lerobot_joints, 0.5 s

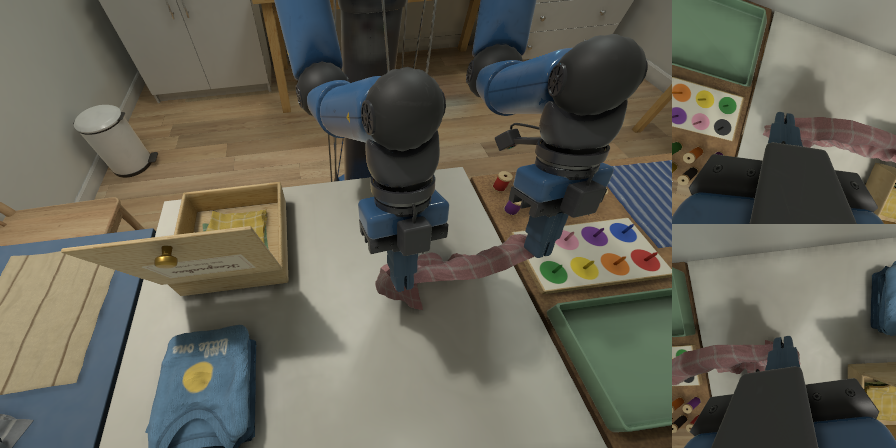R joints -12 30 92 -2 -103 5, 649 -105 217, 34 4 -94, 10 -100 0, 2. L joints -14 28 96 -7 -105 18, 627 101 217, 34 3 -94, 11 -99 0, 2. Torso joints 696. Base. Camera 826 -203 609, -58 4 -81, 13 99 -4
{"right_j1.pos": -11.8, "right_j2.pos": 30.5, "right_j3.pos": 92.3, "right_j4.pos": -2.0, "right_j5.pos": -102.6, "right_j6.pos": 5.4, "right_grip.pos": 2, "left_j1.pos": -14.5, "left_j2.pos": 28.2, "left_j3.pos": 96.3, "left_j4.pos": -7.0, "left_j5.pos": -105.5, "left_j6.pos": 17.6, "left_grip.pos": 2, "t1.pos": 696.3, "forward.pos": 0.0, "left.pos": 0.0, "turn_left.pos": 0.0}

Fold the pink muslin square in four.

{"right_j1.pos": -11.7, "right_j2.pos": 30.0, "right_j3.pos": 91.8, "right_j4.pos": -2.0, "right_j5.pos": -101.8, "right_j6.pos": 5.3, "right_grip.pos": 5, "left_j1.pos": -14.5, "left_j2.pos": 27.8, "left_j3.pos": 95.7, "left_j4.pos": -7.0, "left_j5.pos": -104.6, "left_j6.pos": 17.7, "left_grip.pos": 3, "t1.pos": 748.7, "forward.pos": 0.1, "left.pos": -0.1, "turn_left.pos": 0.0}
